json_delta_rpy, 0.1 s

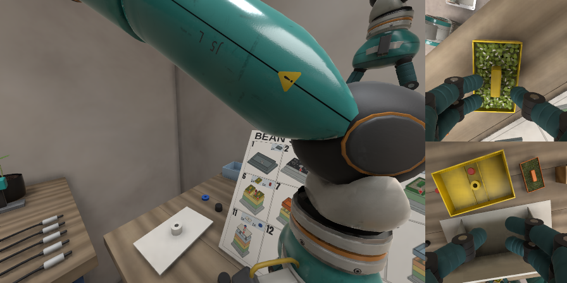R 548 -341 323, -1 0 -100, -71 -71 1, 18, tips 0 -18 145, 12 17 146, -12 17 146. L 305 -88 61, 0 0 -100, 97 23 0, 28, tips 0 23 145, 12 -22 147, -12 -22 146. Base. Camera 200 4 312, 98 5 -20, 5 -100 0

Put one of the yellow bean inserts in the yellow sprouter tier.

{"left": {"position": {"x": -0.1, "y": -0.1, "z": -6.3}, "grip": 0.16, "thumb": {"thumb_x": 0.0, "thumb_y": -1.8, "thumb_z": 0.0}, "index": {"index_x": 0.0, "index_y": 2.4, "index_z": 0.0}, "middle": {"middle_x": 0.0, "middle_y": 1.8, "middle_z": 0.0}}}
